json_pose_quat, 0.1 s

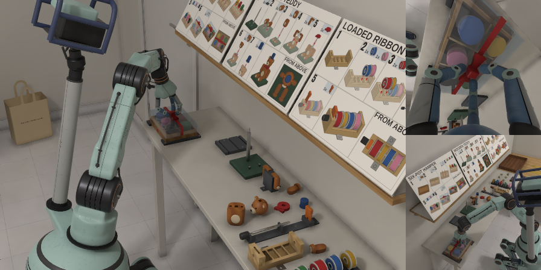R 453 404 87, 26 -3 -97, 96 -9 26, 30, tips 0 -24 146, 19 11 145, -20 12 145. Base. Camera -404 -1370 1065, 43 76 -48, 87 -49 0
{"arm": {"position": [0.453, 0.404, 0.087], "rotation": [0.099, 0.733, 0.667, 0.087], "gripper": 0.030, "thumb": [0.000, -0.024, 0.146], "index": [0.019, 0.011, 0.145], "middle": [-0.020, 0.012, 0.145]}, "base": [0.000, 0.000, 0.000]}

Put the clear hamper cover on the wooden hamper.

{"arm": {"position": [0.453, 0.404, 0.090], "rotation": [0.100, 0.733, 0.667, 0.088], "gripper": 0.036, "thumb": [0.000, -0.026, 0.146], "index": [0.022, 0.013, 0.146], "middle": [-0.022, 0.013, 0.146]}}
